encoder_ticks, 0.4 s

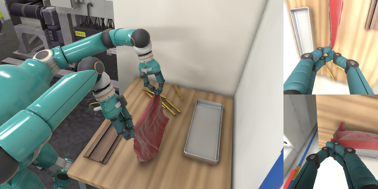R joints 141 70 -82 109 -87 94 162, 532 -169 1080, 43 -14 -89, 7 99 -12, 0, tips 0 7 141, 12 -4 145, -12 -5 144. L joints 123 56 -63 84 -90 94 -141, 613 110 1052, 31 -10 -95, -90 29 -32, 0, tips 0 3 146, 12 -7 147, -12 -2 146. Torso joints 384. Base. Camera 606 -624 1583, -6 80 -60, 100 8 1
3647,2839,1112,3293,1060,3121,3888,0,0,7,141,12,-4,145,-12,-5,144,3444,2681,1326,3004,1024,3116,444,0,0,3,146,12,-7,147,-12,-2,146,384,0,0,2048

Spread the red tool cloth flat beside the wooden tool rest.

3677,2828,1101,3221,997,3122,3821,0,0,19,133,12,-19,136,-12,-17,137,3469,2651,1331,2937,968,3062,410,0,0,-22,130,12,14,136,-12,15,136,385,0,0,2048
